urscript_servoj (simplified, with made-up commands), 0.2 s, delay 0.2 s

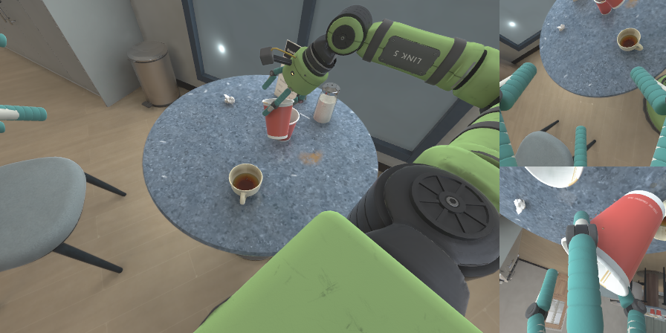R joints 91 101 -85 118 -84 62 -66, 431 -409 937, 50 21 -84, -86 18 -47, 78. L joints 80 30 -36 111 -84 88 4, 442 6 1147, 21 -75 -62, -96 -27 0, 102. Torso joints 645. Camera 106 -48 1305, 45 -39 -80, -66 -76 0
right: servoj([1.5803, 1.7548, -1.4886, 2.0627, -1.4743, 1.0766, -1.1468])
right: rq_move(60)
left: servoj([1.3923, 0.5286, -0.6266, 1.9364, -1.4746, 1.5272, 0.0740])
left: rq_move(0)
set_torso([0.645])

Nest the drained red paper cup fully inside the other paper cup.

right: servoj([1.5527, 1.8582, -1.5416, 2.1336, -1.8459, 0.8094, -1.0649])
right: rq_move(63)
left: servoj([1.3934, 0.5287, -0.6279, 1.9353, -1.4743, 1.5265, 0.0740])
